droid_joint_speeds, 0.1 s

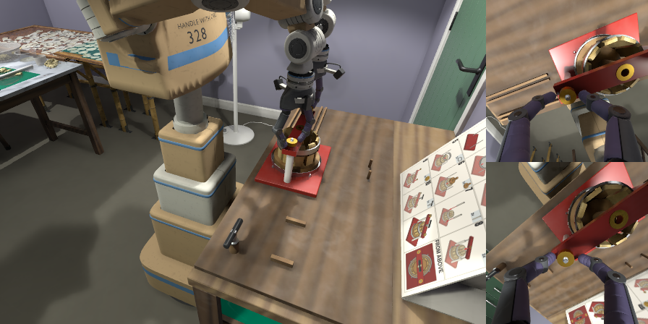R joints 110 13 -117 92 -67 18 117, 414 -158 987, 0 0 -100, 62 78 0, 35, tips 0 -26 146, 0 26 146. L joints 111 -10 -122 75 -60 28 -112, 413 41 987, 0 0 -100, -32 -95 0, 36, tips 0 27 146, 0 -26 146. Torso joints 561. Base. Camera 537 -786 1394, -30 73 -61, 92 38 0

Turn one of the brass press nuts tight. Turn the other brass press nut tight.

[0.23, -0.10, -0.35, 0.10, 0.37, 0.17, -1.96, 0.72, 0.000, 0.000, 0.000, 0.000, 0.000, 0.000, -0.23, 0.09, 0.41, -0.16, -0.48, -0.27, 1.86, 0.71, 0.000, 0.000, 0.000, 0.000, 0.000, 0.000, -0.004, 0.000, 0.000, 0.00]
